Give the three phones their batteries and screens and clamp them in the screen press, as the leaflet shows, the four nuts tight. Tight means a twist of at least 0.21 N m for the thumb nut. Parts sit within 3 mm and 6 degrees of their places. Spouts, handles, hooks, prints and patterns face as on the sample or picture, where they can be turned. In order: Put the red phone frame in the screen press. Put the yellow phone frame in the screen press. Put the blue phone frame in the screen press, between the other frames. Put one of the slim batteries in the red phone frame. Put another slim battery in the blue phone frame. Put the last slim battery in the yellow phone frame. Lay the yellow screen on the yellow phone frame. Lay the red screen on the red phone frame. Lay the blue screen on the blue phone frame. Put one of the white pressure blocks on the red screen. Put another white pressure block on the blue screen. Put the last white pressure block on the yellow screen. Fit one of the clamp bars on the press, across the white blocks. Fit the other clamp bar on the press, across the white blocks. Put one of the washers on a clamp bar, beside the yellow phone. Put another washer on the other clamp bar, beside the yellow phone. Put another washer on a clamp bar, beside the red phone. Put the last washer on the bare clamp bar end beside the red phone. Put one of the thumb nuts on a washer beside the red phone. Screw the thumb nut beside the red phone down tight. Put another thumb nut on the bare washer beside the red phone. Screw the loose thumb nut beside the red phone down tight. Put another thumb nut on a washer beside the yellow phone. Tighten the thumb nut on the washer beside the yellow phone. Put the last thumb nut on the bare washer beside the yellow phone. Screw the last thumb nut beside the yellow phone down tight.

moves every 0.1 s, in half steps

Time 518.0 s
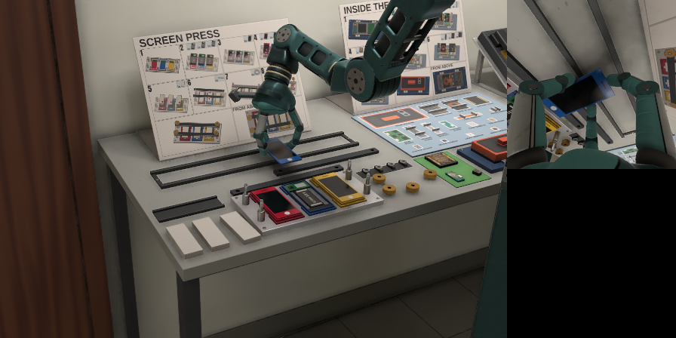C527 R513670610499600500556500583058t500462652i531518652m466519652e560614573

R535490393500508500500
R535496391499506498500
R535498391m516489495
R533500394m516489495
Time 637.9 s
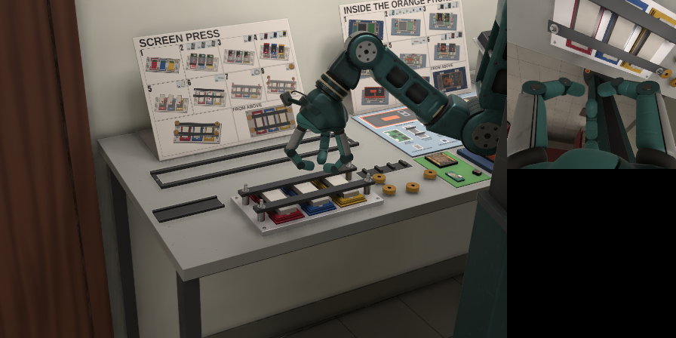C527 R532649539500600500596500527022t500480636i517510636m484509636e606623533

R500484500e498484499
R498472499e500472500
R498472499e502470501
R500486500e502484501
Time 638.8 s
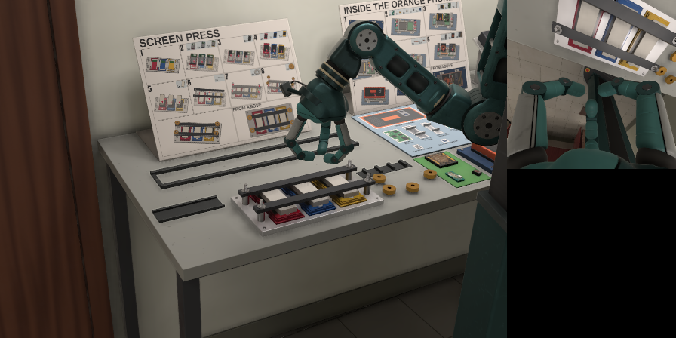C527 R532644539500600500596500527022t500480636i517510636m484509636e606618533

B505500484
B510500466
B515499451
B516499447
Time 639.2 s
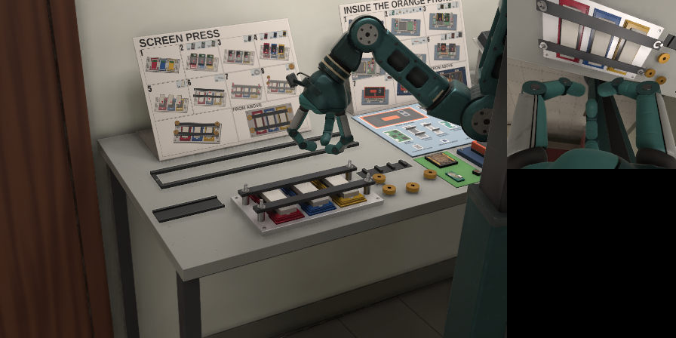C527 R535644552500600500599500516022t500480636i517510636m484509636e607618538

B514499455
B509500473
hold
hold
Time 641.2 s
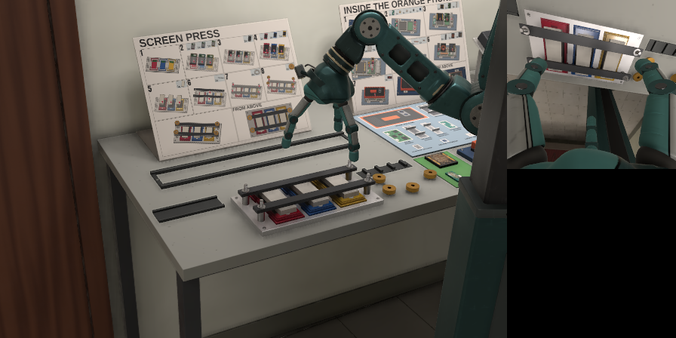C527 R537644561500600500600500510148t500417653i571541653m429541653e609618543

Rt500497499i504502499
hold
R502500500t500510500i496497500m504498500
R506504503500498500500t500515500i490494500m509495500
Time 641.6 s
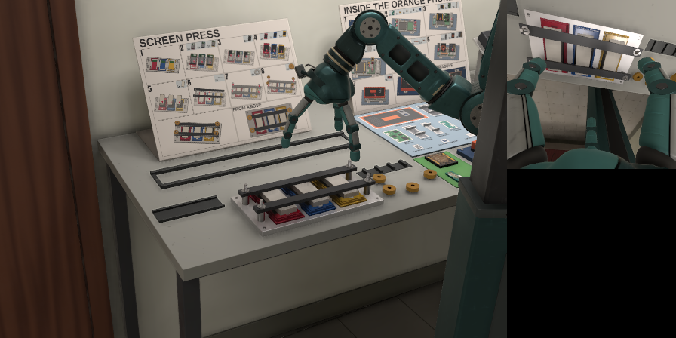C527 R538644561500600500600500510145t500421653i570541653m430541652e609618543

R509508507500496500500t500512500i489494500m511494500
R516510512500494500500t500507500i490494500m510494500
R522512517500492500500t500504500i490494500m510494500
R526512520500490500500t500504500i490494500m510494500
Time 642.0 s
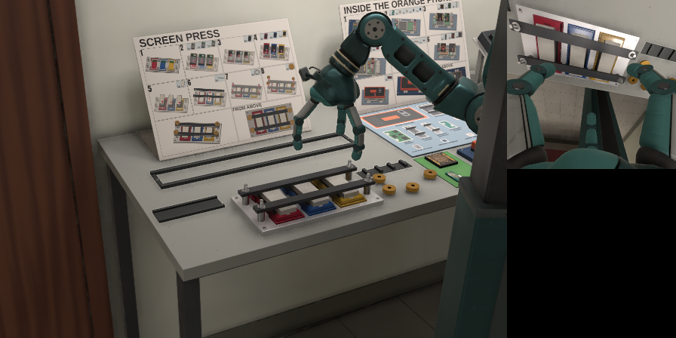C527 R541646564500600500599500515117t500432653i557533653m443533653e612619542

R527514520500490500500t500505500i490494500m510494500
R527514520500490500500t500507500i490494500m510494500
R527514520500490500500t500508500i490494500m510494500
R529512520500490500500t500508500i490494500m510494500
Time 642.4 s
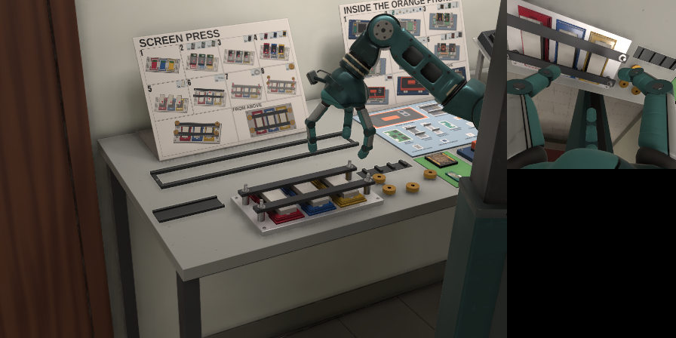C527 R547649568500600500598500522093t500440653i545526653m455526652e615619541

R529512520500492500500t500508500i490494500m510494500
R527514520500492500500t500508500i490494500m510494500
R527514520500492498500t500508500i490494500m510494500
R527514520500492498500t500509500i489494500m510494500
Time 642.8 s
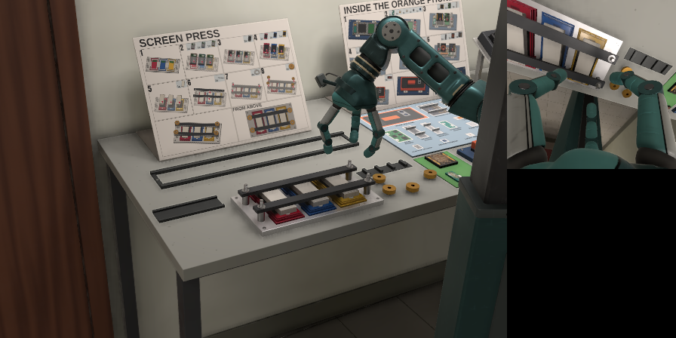C527 R552651572500600500596500527072t500449653i535520653m465520653e617619539

R526514520500492500500t500512500i490494500m510494500
R526516520500492500500t500512500i495497500m505497500
R527516520502492500500t500512500i496498500m504498500
R527516520500492500500t500506500
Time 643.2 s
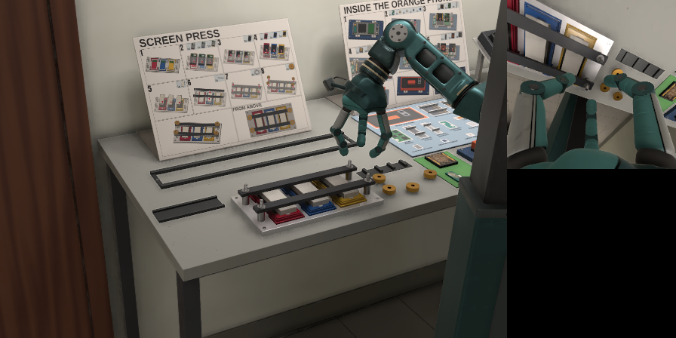C527 R559655577500600500594500534048t500464653i526515653m473515653e619619538

R527516520500494500500t500503499i493496498m507496498
R526518520500494498500t500504500i499500500m501499500
R526518518500494498500t500503499i498499499m502499499
R524518519500494500500t500506499i496498499m504498499
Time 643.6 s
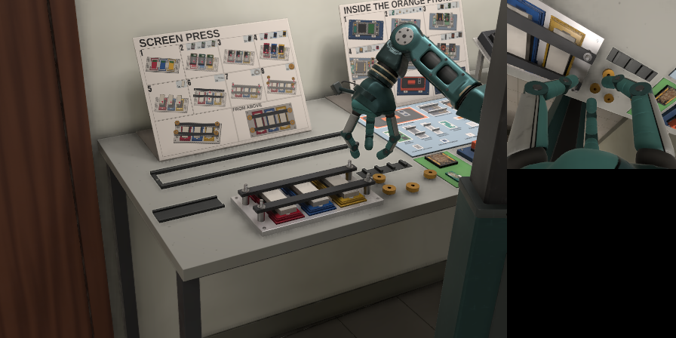C527 R564659581500600500593500538041t500468652i523514652m476514652e619619537

R524520517500494500500t500503500i502501501m498501501
R524522517t500502500i499499500m501499500
R522524517500496500500t500500501i504502501m496502501
R520526515502496500500
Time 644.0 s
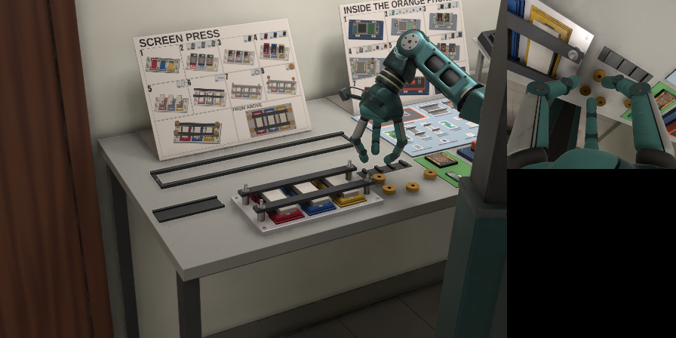C527 R569664584500600499591501541040t500471652i524514652m476514652e619619536

R518528513502496498500
R517532510500496498500
R511532510
R507528507
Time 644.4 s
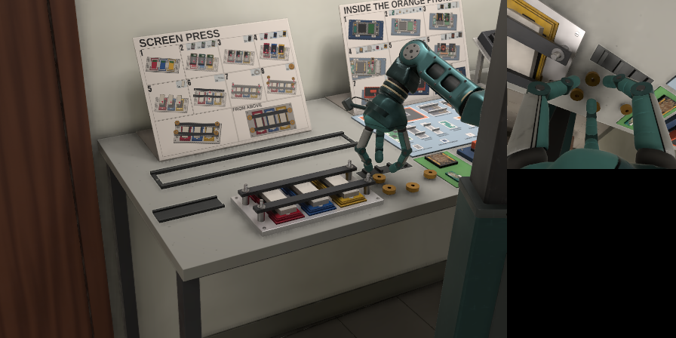C527 R572670586500600500590500543042t500470653i525515652m475515652e619619536

R504522503
R502516500
R500508500
hold
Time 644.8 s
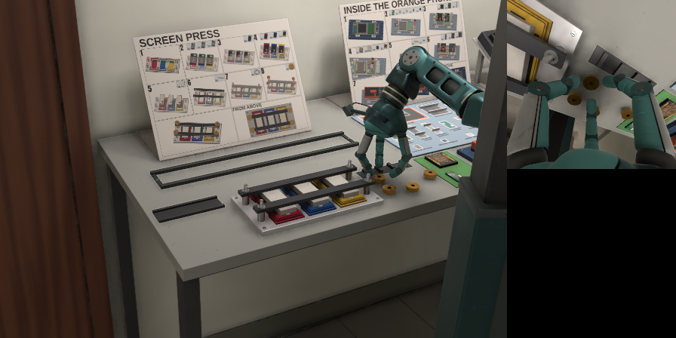C527 R572673587500600500590500543042t500470653i525515652m475515652e619619536

R500500500
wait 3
R500514500
R500526500
R500528500
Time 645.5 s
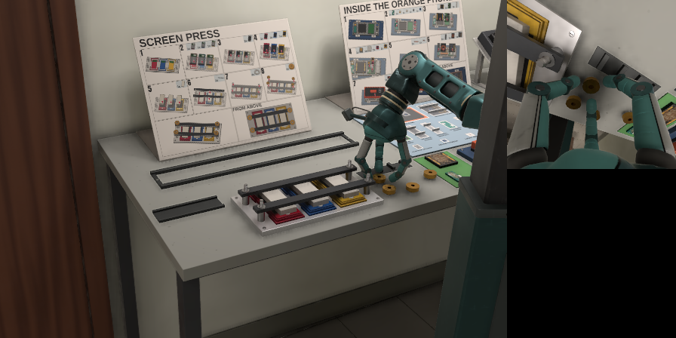C527 R572676587500600500590500543042t500470653i525515652m475515652e619619536

R500522500
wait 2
R500502500
hold
Rt500503500i498499500m502499500
Rt500505500i496498500m504498500
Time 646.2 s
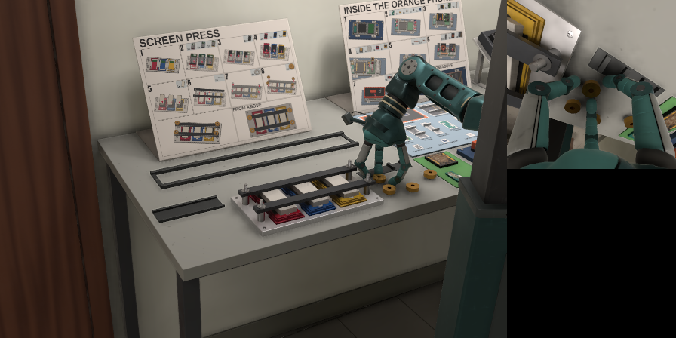C527 R572678587500600500590500543042t500471653i525514652m475515652e619619536

hold
Rt500506500i496498500m504498500
Rt500505500i496498500m504498500
Rt500505500i496498500m504498500
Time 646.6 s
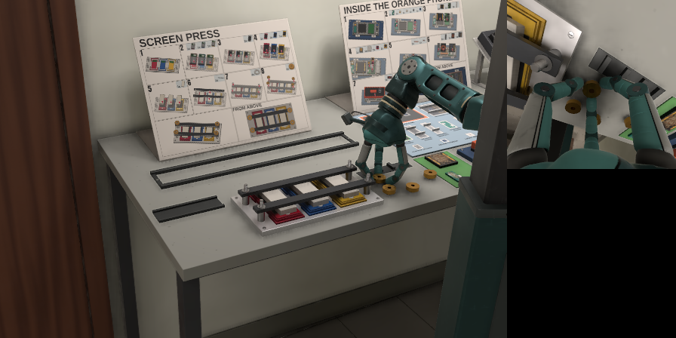C527 R572678587500600500590500543030t500477653i520511652m480512652e619619536

Rt500504498i496497498m504497498
Rt500511495i488493494m512493494
R502500500t500516493i482489490m518490490
R498482500500498500500t500515493i482489490m518490490
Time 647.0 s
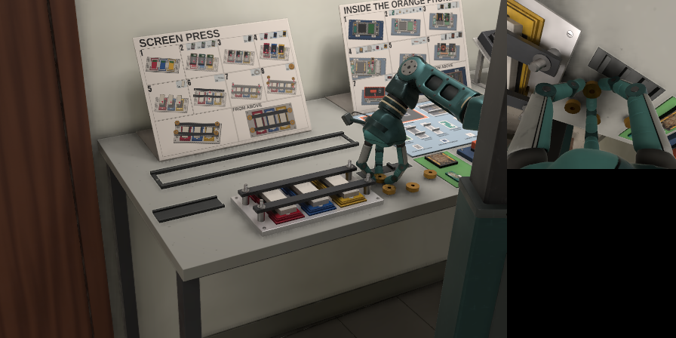C527 R572678587500600500590500543023t500481651i518510651m483510651e619619536

R492462497500494500500i481489490
R475444488500484500500
R460438480500474500500
R447444476500468500500
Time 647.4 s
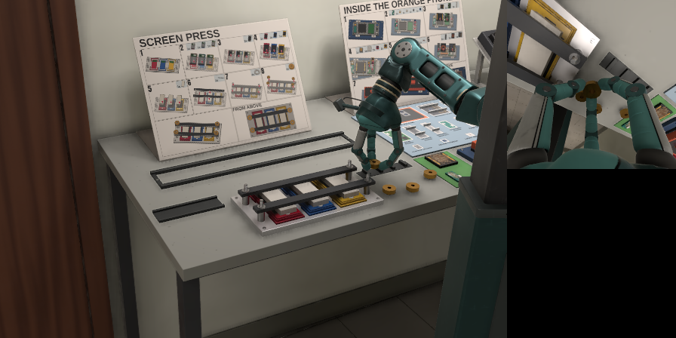C527 R566667584500600500583500555023t500481651i518510652m483510651e618619538

R439456475500464500500
R433466474500462500500
R429472472498462500500
R426478469498462500500
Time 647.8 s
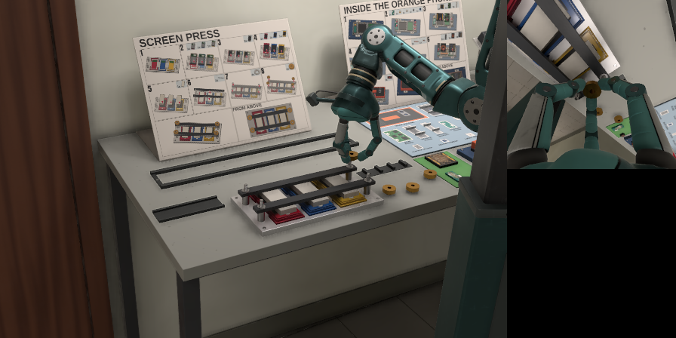C527 R552660578501600500565499576023t500481651i518510652m483510651e611618546

R423482471500464502500
R421486471500464502500
R418490468498462500500t500513494m516491492
R414494468498462500500
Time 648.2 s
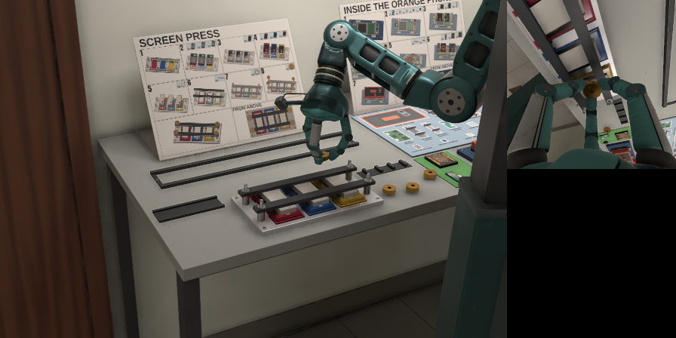C527 R535657571501600500542499591023t500481651i518510652m483510651e598616552

R410496467500462502500
R406500467500464502500
R404504464500464502500
R404508464500462500500i482490490m516492491
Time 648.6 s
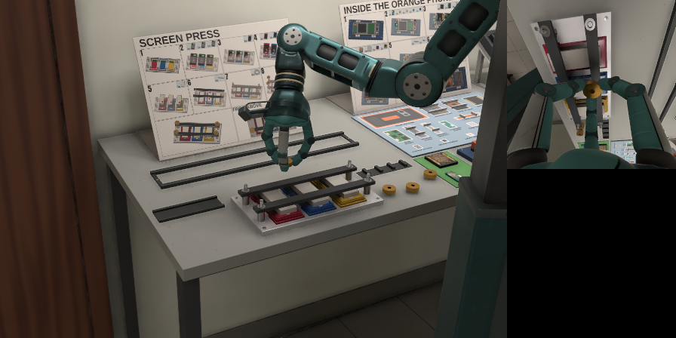C527 R515658564500600501516499599023t500481651i518510652m483510651e581609556

R404512464500462500500t500512495m516492492
R416514468498468502500m515492492
R433516474498474502500m515493492
R460512484500482502500i483490491m515493493
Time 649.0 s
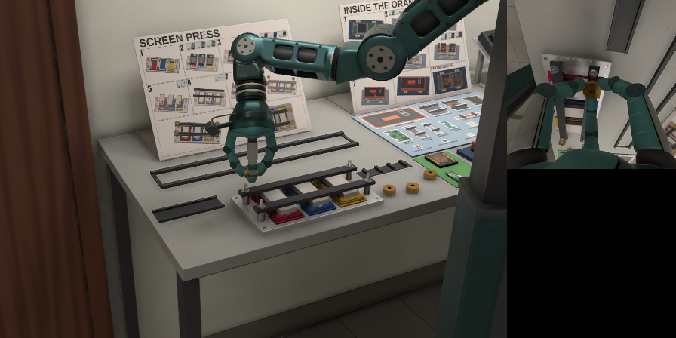C527 R498661558500600500494500600023t500480652i518510651m483510651e561596557

R481506491500488500500i484491492m515493493
R495502495t500511495m514493493
Rm514494493
Ri485491492m514494493
Rm513494494
